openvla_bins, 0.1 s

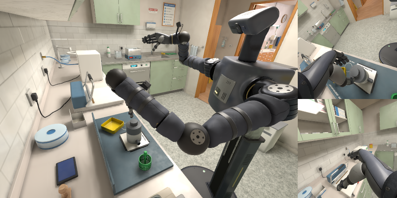R 0 -349 862, -81 58 -8, -55 -72 42, 96, tips 15 -12 123, 21 106 124, 4 106 125, -13 107 122, -28 104 102. L -72 57 648, 3 88 47, -17 46 -87, 54, tips 15 -12 124, 21 -81 125, 4 -82 125, -12 -82 122, -27 -84 110. Camera 550, 4 -89 -46

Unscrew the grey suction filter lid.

128 128 128 128 128 128 255 128 128 128 128 128 128 128 128 128 128 128 128 128 128 128 128 135 132 127 135 136 144 128 128 128 128 128 128 128 128 128 128 128 128 128 128 128
